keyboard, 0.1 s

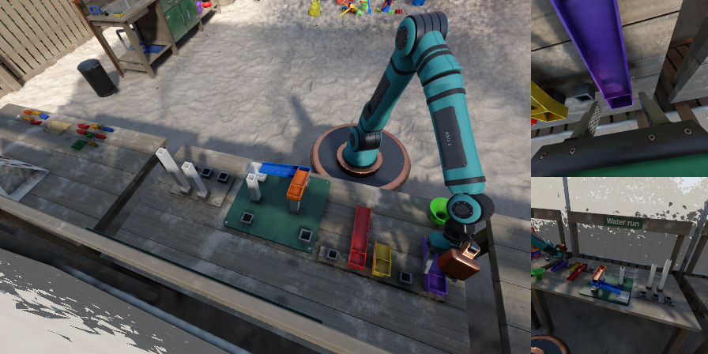R 449 818 193, -21 80 -56, 94 0 -35, 66. Camera 893, -9 81 59, 99 11 0

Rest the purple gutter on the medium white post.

-
